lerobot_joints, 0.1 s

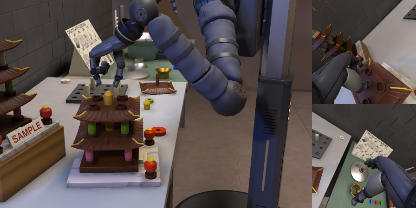R joints 95 84 -74 131 -102 79 -135, 437 -319 316, 0 0 -100, 100 5 0, 96, tips 15 -12 123, 21 106 124, 4 106 125, -13 107 122, -28 104 102. L joints -28 41 74 126 73 -99 -9, 277 531 232, 4 0 -100, -100 -7 -4, 20, tips 15 -23 124, 15 -71 126, 6 -44 74, -10 -40 66, -21 -39 59. Torso joints 673. Base. Camera -232 1452 540, 35 -87 -34, -93 -37 0
{"right_j1.pos": 94.7, "right_j2.pos": 83.9, "right_j3.pos": -73.6, "right_j4.pos": 130.7, "right_j5.pos": -101.6, "right_j6.pos": 79.0, "right_j7.pos": -135.1, "right_grip.pos": 100, "right_thumb_x.pos": 15.0, "right_thumb_y.pos": -12.0, "right_thumb_z.pos": 123.1, "right_index_x.pos": 21.1, "right_index_y.pos": 105.6, "right_index_z.pos": 124.2, "right_middle_x.pos": 4.0, "right_middle_y.pos": 106.3, "right_middle_z.pos": 125.3, "right_ring_x.pos": -12.5, "right_ring_y.pos": 106.7, "right_ring_z.pos": 121.6, "right_little_x.pos": -28.1, "right_little_y.pos": 104.4, "right_little_z.pos": 102.2, "left_j1.pos": -27.9, "left_j2.pos": 40.9, "left_j3.pos": 73.7, "left_j4.pos": 125.9, "left_j5.pos": 73.0, "left_j6.pos": -98.8, "left_j7.pos": -9.0, "left_grip.pos": 20, "left_thumb_x.pos": 15.0, "left_thumb_y.pos": -22.8, "left_thumb_z.pos": 124.1, "left_index_x.pos": 15.4, "left_index_y.pos": -71.1, "left_index_z.pos": 125.8, "left_middle_x.pos": 6.3, "left_middle_y.pos": -43.6, "left_middle_z.pos": 73.7, "left_ring_x.pos": -9.6, "left_ring_y.pos": -40.2, "left_ring_z.pos": 65.8, "left_little_x.pos": -21.4, "left_little_y.pos": -38.8, "left_little_z.pos": 59.0, "t1.pos": 672.8, "forward.pos": 0.0, "left.pos": 0.0, "turn_left.pos": 0.0}

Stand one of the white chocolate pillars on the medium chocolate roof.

{"right_j1.pos": 94.8, "right_j2.pos": 83.8, "right_j3.pos": -73.6, "right_j4.pos": 130.7, "right_j5.pos": -101.6, "right_j6.pos": 79.0, "right_j7.pos": -135.0, "right_grip.pos": 100, "right_thumb_x.pos": 14.9, "right_thumb_y.pos": -12.0, "right_thumb_z.pos": 123.1, "right_index_x.pos": 21.1, "right_index_y.pos": 105.6, "right_index_z.pos": 124.3, "right_middle_x.pos": 3.9, "right_middle_y.pos": 106.3, "right_middle_z.pos": 125.3, "right_ring_x.pos": -12.6, "right_ring_y.pos": 106.7, "right_ring_z.pos": 121.6, "right_little_x.pos": -28.2, "right_little_y.pos": 104.3, "right_little_z.pos": 102.2, "left_j1.pos": -26.1, "left_j2.pos": 43.1, "left_j3.pos": 66.2, "left_j4.pos": 130.7, "left_j5.pos": 73.0, "left_j6.pos": -96.9, "left_j7.pos": -4.4, "left_grip.pos": 21, "left_thumb_x.pos": 15.0, "left_thumb_y.pos": -22.2, "left_thumb_z.pos": 124.1, "left_index_x.pos": 15.3, "left_index_y.pos": -70.9, "left_index_z.pos": 125.8, "left_middle_x.pos": 6.2, "left_middle_y.pos": -43.8, "left_middle_z.pos": 74.0, "left_ring_x.pos": -9.7, "left_ring_y.pos": -40.0, "left_ring_z.pos": 65.7, "left_little_x.pos": -21.3, "left_little_y.pos": -38.8, "left_little_z.pos": 59.4, "t1.pos": 672.8, "forward.pos": -0.3, "left.pos": 0.1, "turn_left.pos": 0.0}
